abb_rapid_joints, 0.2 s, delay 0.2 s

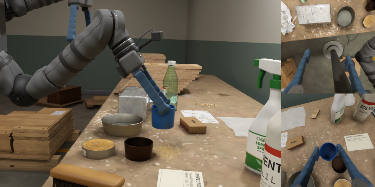R joints 36 -11 16 99 126 116 130, 680 -296 137, 59 -8 -80, -14 -99 0, 61. L joints 113 27 -94 113 -102 107 -150, 413 49 301, 0 0 -100, -36 -93 0, 124. Camera 581 -1036 309, 5 98 -19, 100 -5 3
T_ROB_R: MoveAbsJ [36.4,-11.4,16.5,99.4,125.6,116.1,129.7], vmax, fine, tool0;
T_ROB_R: g_MoveTo 60.9;
T_ROB_L: MoveAbsJ [113.1,26.8,-93.8,112.6,-102.4,107.1,-150.4], vmax, fine, tool0;
T_ROB_L: g_MoveTo 124.0;

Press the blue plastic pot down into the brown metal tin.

T_ROB_R: MoveAbsJ [28.7,-9.2,17.7,111.6,124.9,124.8,122.0], vmax, fine, tool0;
T_ROB_R: g_MoveTo 51.0;
T_ROB_L: MoveAbsJ [113.2,26.7,-93.8,112.6,-102.4,107.1,-150.4], vmax, fine, tool0;
